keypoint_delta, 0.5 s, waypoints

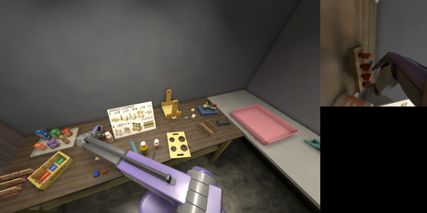R -512 839 575, 59 67 46, -61 -1 80, 18, tips 15 22 122, 15 74 123, 6 36 87, -9 31 78, -18 32 70. Base. Camera 897, 0 67 74, 100 0 0

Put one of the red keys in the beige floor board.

R510510508489500514511500486t501511498i501492499m500499498r500499498l500500500 B500501500
